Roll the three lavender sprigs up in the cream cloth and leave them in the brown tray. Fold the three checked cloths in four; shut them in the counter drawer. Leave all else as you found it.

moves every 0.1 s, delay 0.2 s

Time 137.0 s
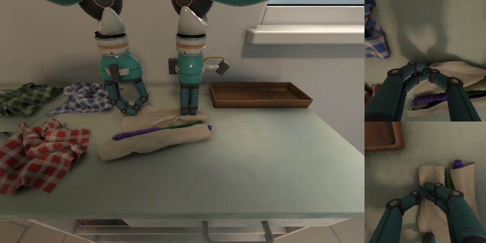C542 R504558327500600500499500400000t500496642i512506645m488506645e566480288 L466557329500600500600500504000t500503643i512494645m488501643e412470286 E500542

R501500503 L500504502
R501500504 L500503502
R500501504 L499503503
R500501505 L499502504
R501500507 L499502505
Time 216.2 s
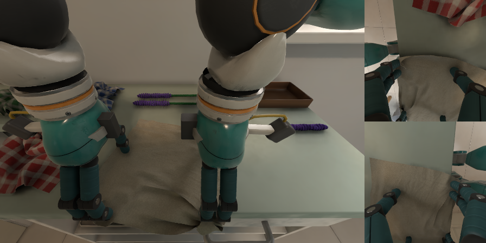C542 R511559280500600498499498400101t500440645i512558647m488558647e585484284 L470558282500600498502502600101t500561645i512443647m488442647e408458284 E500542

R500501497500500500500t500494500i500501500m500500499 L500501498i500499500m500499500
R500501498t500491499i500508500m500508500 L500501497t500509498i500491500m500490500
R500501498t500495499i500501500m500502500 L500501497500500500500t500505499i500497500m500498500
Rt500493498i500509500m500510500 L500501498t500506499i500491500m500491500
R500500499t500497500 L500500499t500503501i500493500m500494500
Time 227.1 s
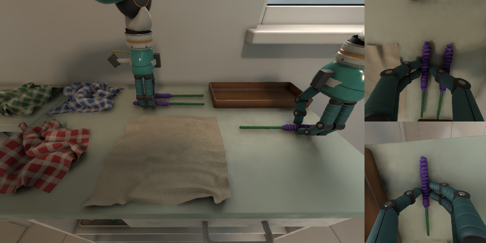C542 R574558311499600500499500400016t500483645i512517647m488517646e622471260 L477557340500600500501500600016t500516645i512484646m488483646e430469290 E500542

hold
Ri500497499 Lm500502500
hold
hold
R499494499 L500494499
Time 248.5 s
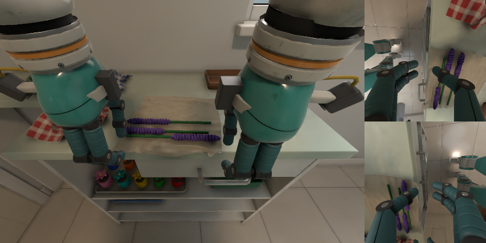C541 R519543279500599516499516401028t500477645i512522646m488522646e593472276 L470543286500599516501484599028t500523645i512478646m488478647e407444277 E500542

R495508504514500500500t500498500i500502500m500502500 L495508501514500500500e501513502
R496508504513500499500 L496508501514500500500m500499500e502514503
R496508504513500499500i500502500 L496508502513501500500t500502500i500498500m500499500
R496508504511500500500m500501500 L497509502510501500500
R497508504509500500500 L497508502509500500500m500499500
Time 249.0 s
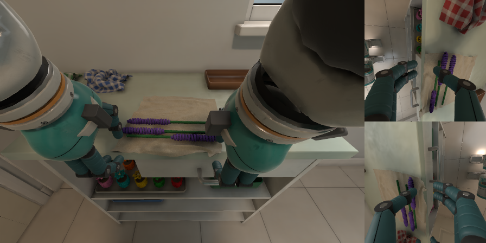C541 R516547281501591541499541409032t500475645i512524646m488524646e588477277 L468547287500591541501459591031t500525645i512476646m488476647e407451278 E500542

R498508505507500500500 L497508502507500500500
R498509504506500500500 L498510502506500500500
R498509504505500500500 L498511503505500500500
R498510504504500500500 L498511503504500500500e503512501
R499508504503500500500 L499509503503500500500e503508501
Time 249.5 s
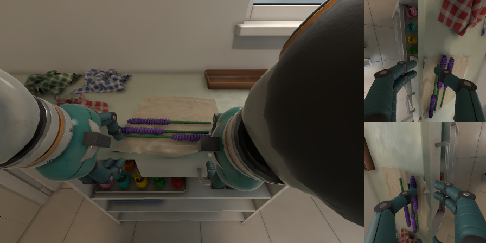C541 R515551284501584554499554416033t500474645i512525647m488525646e583483277 L466552289500584554501446584034t500527645i512475646m488475647e407460279 E500542

R500506503502500500500 L500507502503500500500e502507500
R500503501 L500504501e500504500
R500502500
hold
hold
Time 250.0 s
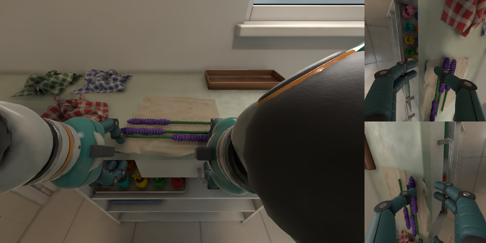C541 R514555286501582557499557418033t500474645i512525647m488525646e582485277 L466556290500582558501442582035t500527645i512475646m488475647e408465279 E500542

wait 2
R500501500t500501500i500498500m500499500 L500501500t500499500i500501500m500502500
R500502500t500505499i500496499m500496499 L500503500t500495499i500504499m500504499
R500503500t500502500i500498500m500498500 L500504500t500499500i500501500m500502500
R500503501t500508498i500494499m500494499 L500504501t500495499i500504499m500504499
R500503501t500501500i500499500m500499500 L500504500t500501501i500499501m500498501
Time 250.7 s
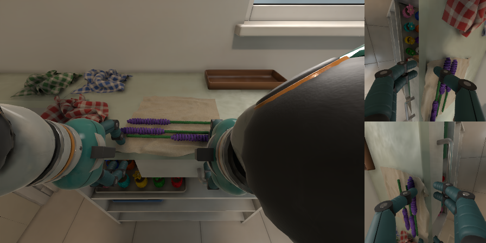C541 R515555286501582557499557418029t500477645i512523646m488523646e582486277 L466556290500582558501442582031t500524645i512476646m488477646e409465279 E500542

R500503500t500507499i500494499m500495499 L500504500
Rt500497502i500502501m500501501
Ri500502501 Lm500499500
Rt500495501 Lt500501500
hold
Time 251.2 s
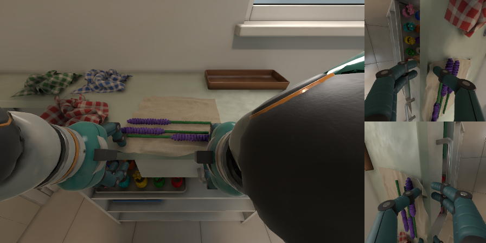C541 R515557286501582557499557418022t500481645i512520646m488520646e582487276 L466558290500582558501442582031t500525645i512476647m488476647e409467279 E500542

Rt500501500i500499500m500499500 Lt500499500i500501500m500501500
R500499501t500501500m500499500 Lt500495499i500504499m500504499
Rt500503500i500497500m500498500 L500500499t500497500i500504500m500503500
R500500501t500504499i500496499m500496499 L500499499t500495499i500504499m500504499
R500500502t500503500i500497500m500497500 L500499498t500490497i500507498m500508498
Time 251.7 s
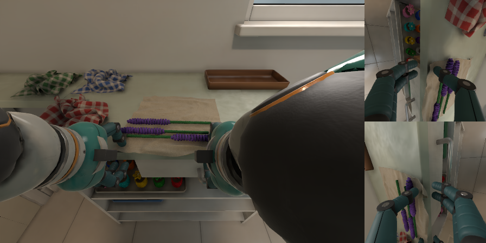C541 R515556286501582557499557418025t500478645i512521647m488521647e582486276 L466558290500582558501442582030t500524645i512478646m488478647e409467279 E500542

R500499502t500505499i500496499m500495499 Lt500499500i500501500m500501500
R500499502t500502500i500498500m500498500 L499499499t500494498i500504499m500504499
R500499501t500505499i500496499m500496499 L499499498t500500501i500500501m500500501
R500499501t500500501i500499501m500500501 Lt500497500i500502500m500502500
Rt500504499i500497499m500497499 L500499499t500490497i500507498m500508498
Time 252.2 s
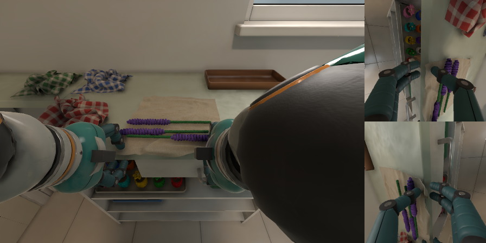C541 R515556287501582557499557418016t500483645i512517646m488516646e582486277 L465557289500582558501442582019t500519644i512482646m488483646e408466279 E500542

Rt500498501i500501501m500501501 Lt500500501i500500501m500501500
Rt500501500i500499500m500499500 Lt500495499i500504499m500504499
R500500501t500503499i500497499m500497499 Lt500502502i500499502m500498502
Rt500501500i500499500m500499500 L500500500t500497499i500503499m500502500
Rt500499500 Lt500501501i500499501m500498501
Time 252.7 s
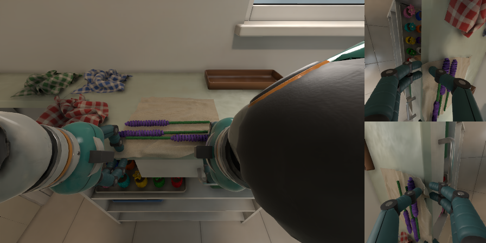C541 R514556287501582557499557418013t500485645i512515646m488515646e582486277 L465556289500582558501442582012t500515644i512486646m488487645e408466279 E500542

Rt500498501m500501501
hold
Lt500501501
hold
Lt500500501
hold
Rt500502499i500499499m500498499 L500500500t500498500i500501500m500501500
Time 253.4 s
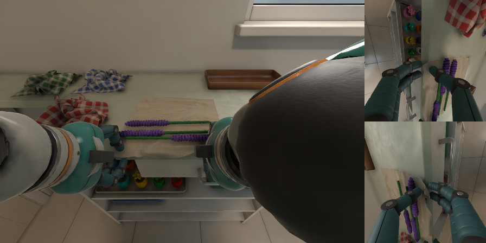C541 R514556287501582557499557418013t500484645i512514646m488514647e582486277 L465556289500582558501442582014t500517646i512486646m488485646e408466279 E500542

R500499500t500506498i500496499m500495498 L500499500t500493498i500505499m500504499
R500497501t500502499i500499499m500498499 L500498501t500497499i500501500m500500501
R500496501t500508497i500494498m500494498 L500497501t500492497i500505499m500505499
R500496501t500498501i500502501m500502501 L500497501t500499501i500501501m500501501
R500496501t500504499i500497500m500497500 L500496501t500496499i500503499m500503499
R500496502t500498503i500501502m500500502 L500495502t500492497i500507498m500506498
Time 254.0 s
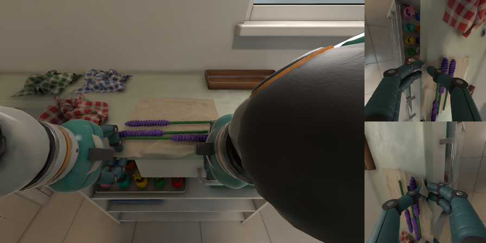C541 R515555287501582557499557418003t500490643i512511645m488510645e582485277 L465555289500582558501442582005t500511644i512489646m488488646e408466278 E500542

R500496502t500502502i500497501m500497501 L500495502t500499500i500502500m500502500
R500497501t500502502i500497501m500497501 L501496501t500495498i500505499m500505499e501494501
R499498500t500505500i500495500m500495500 L501498501t500490495i500509496m500509496e502495501
R499498500t500506500i500495500m500495500 L500499500t500483491i500514493m500514493e500497501
Rt500506500i500495500m500494500 Lm500512494
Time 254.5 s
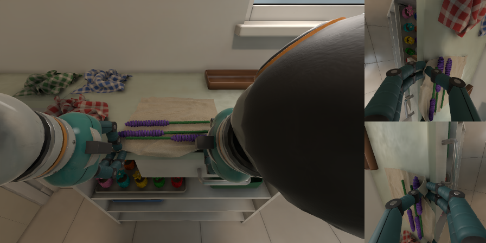C541 R515553288501582557499557418001t500491646i512509647m488508647e583483277 L466553290501582558501442582000t500506643i512493645m488493645e408463279 E500542

Rt500506500i500495500m500494500
Ri500494499
Rt500510495i500493497m500491496
Rt500519490i500486493m500484492
Rt500526485i500480490m500478489
Rm500479489
hold
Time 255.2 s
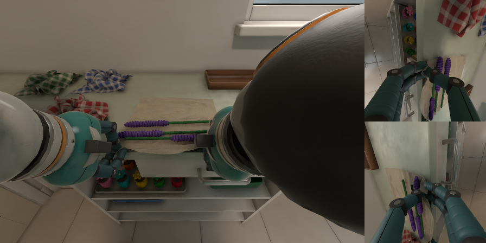C541 R514552288501582557499557418000t500496647i512505647m488505648e583483277 L465553290500582558501442582000t500504642i512495645m488494644e408463279 E500542

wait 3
R500498501499500500500 L500497501498500500500
R501495501497500500500 L500494502497500500500
R501493502496500500500 L500491503496500500500
R501492503495500500500 L499491503494500500500
R501491504494500500500 L499490504494500500500
R500491504493500500500 L499490504493500500500
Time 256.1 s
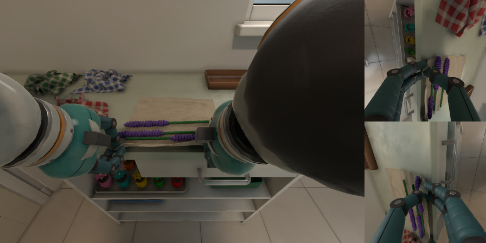C541 R515551289501584554499554416000t500496646i512505647m488504648e584481278 L465551290500584554501446584000t500504642i512495645m488494644e407459278 E500542

R500492505492500500500 L500491505492500500500
R500492506492500500500 L500492506492500500500e500481498
R500493507491500500500 L500493507491500500500
R500493507490500500500 L500493507491500500500
R501493508490500500500 L500493508491500500500
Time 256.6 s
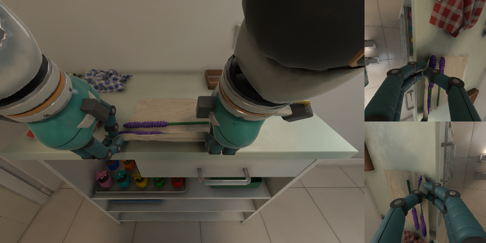C541 R515546291501591543499543409000t500496646i512504647m488504648e586475278 L465546292501591542501458591000t500504642i512495645m488494644e405449277 E500542

R500494509490500500500 L500495509490500500500
R500496510490500501500 L500496510490500500500
R501497510490500501500 L500496510490500501500
R501497511490500500500 L500497511489500501500
R500497511490500500500 L501497511489500500500
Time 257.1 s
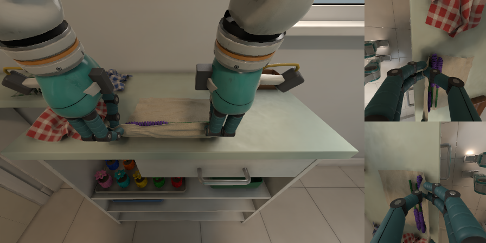C541 R515543295500597525499525403000t500496646i512504647m488504648e588470278 L465543297501597525501475597000t500504642i512495645m488494644e405442276 E500542

R499498509491500500500 L500498510491499500500
R500498507493500500500 L500499507494500500500
R501499504 L500499503496500500500i500512495e503499501
L500499501e502497500
R500500500
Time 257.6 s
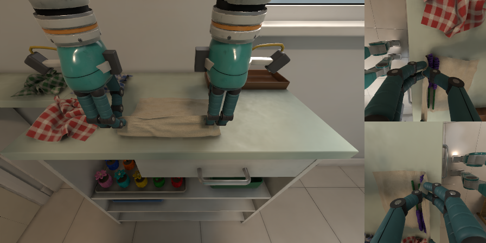C541 R515542300500600508499508400000t500496646i512504647m488504648e587468279 L465541301500600508501492600000t500504642i512495645m488494644e407441276 E500542

Lm500512495
R500501501499500500500 L499501501i500512494
R500502505495500500500 L500502504496500500500
R500503509492500500500 L500503509492500500500
R500505513489500500500 L500504512489500500500
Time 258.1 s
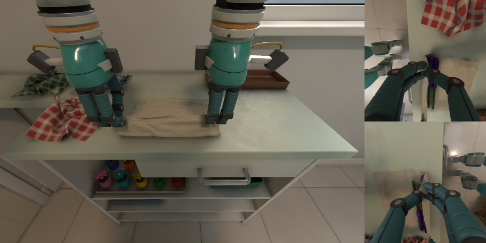C541 R515542300500600507499507400000t500496646i512504647m488504648e587468279 L465541302500600507501493600000t500504643i512495645m488495645e408441277 E500542

R500506514488500500500 L500505513488500500500
R500507513488500500500 L501505513489500500500
R501506511490500500500 L500506512490500500500
R501506510491500500500 L500507510491500501500
R500507510492500500500 L501507510492500500500
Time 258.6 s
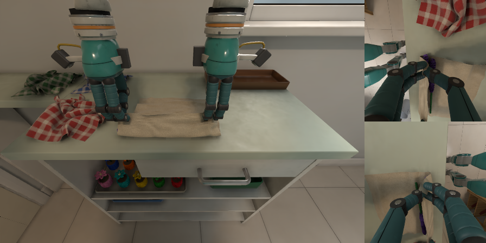C541 R515545306500599487499487401000t500496646i512504647m488504648e581472281 L465544307500599487501513599000t500504643i512495645m488495645e412448279 E500542

R500508510492500500500 L500507510492500500500
R500508509492500500500 L500507509492500500500
R500507507493500500500 L500507507493500500500
R501505505495500500500 L500505506495500500500
R500503503497500500500 L500503503497500500500
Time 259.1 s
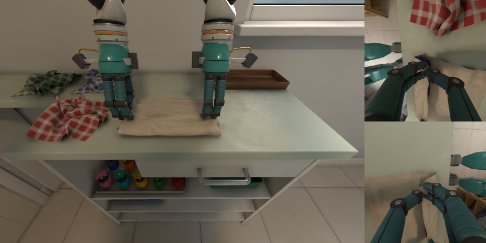C541 R515548311500596471499471404000t500496646i512504647m488504648e572476282 L466547312500596471501529596000t500504643i512495645m488495645e419457282 E500542

hold
hold
hold
R501501503 L500501503
R501503505 L500502505
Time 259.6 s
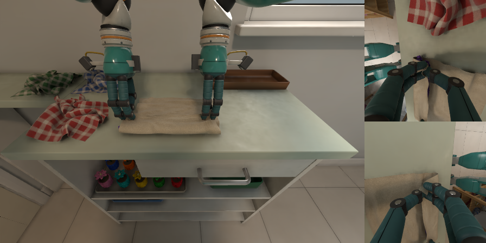C541 R515550313500594466499466406000t500496646i512504647m488504648e568477282 L465549313500594466501534594000t500504643i512495645m488495645e422460283 E500542

R500503506 L500503506
R500503506 L500503505
L500502503
R500501501
hold
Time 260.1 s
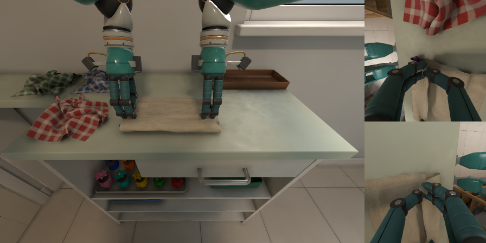C541 R515551315500594466499466406000t500496646i512504647m488504648e566478282 L465550316500594466501534594000t500504643i512495645m488495645e423462283 E500542

hold
hold
R500500501502500500500 L500501501502500501500
R500500502504500500500t500520488i500485492m500483491 L500501502504500500500t500489494i500509496m500509496
R500500503505500500500t500506495i500496497m500496496 L500502503505500500500t500498499i500501499m500501499
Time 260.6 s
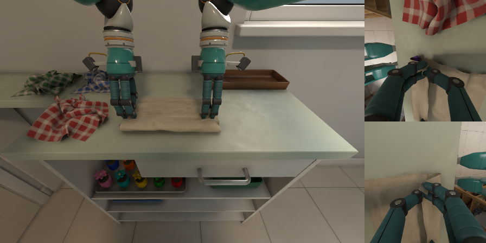C541 R515551315500594466499466406000t500496646i512504647m488504648e565478282 L466550316500594466501534594000t500504643i512495645m488495645e424462284 E500542

R500501504506500500500t500500498i500500499m500499498 L499502504507500500500t500508502i500493501m500494501
R500501504507500500500t500489499i500510499m500510499 L499503504507500500500t500513503i500489502m500490502
R500501504507500500500t500494500i500505500m500505500e509494501 L500503503507500500500m500491503
R500501504508500500500t500486500i500513500m500513500 L499503502508500501500t500509501i500493501m500488503
R500501503508500500500t500495500i500505500m500506500 L499505502508500501500t500504500i500495500m500489503
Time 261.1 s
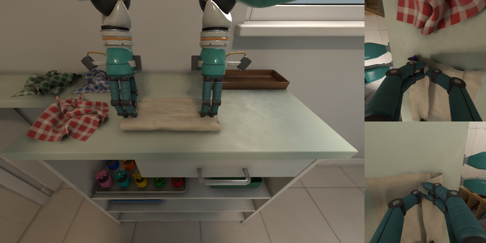C541 R515551317500597476499476403000t500494645i512506646m488506646e569477282 L466550318500597475501525597001t500510644i512491646m488492644e421459283 E500542

R500502503508500500500t500494500i500506500m500509500 L499506502508500500500t500501500m500489503
R500503503507500500500 L499507501508500500500i500497500m500489503
R500502502507500500500m500502500 L499506500507500500500i500499500m500490503
R500501502506500500500 L500503500506500500500m500494502
Lt500501500i500501500
